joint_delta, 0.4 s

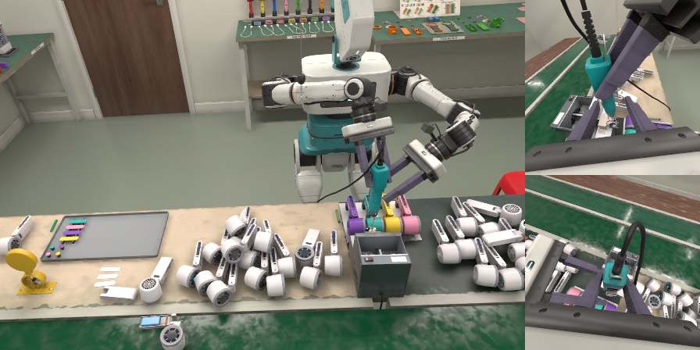R joints 113 10 -87 62 -96 77 -139, 662 -4 1031, 58 16 -80, 25 -97 -2, 45. L joints 87 24 -62 58 113 -69 -45, 647 14 983, 21 -81 -55, -97 -25 0, 60. Torso joints 204. Base. Camera 1541 -282 1752, -79 -3 -61, 0 100 -6

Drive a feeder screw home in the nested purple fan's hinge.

R498510498522496498512490 L492507500519496509507500 B500500500
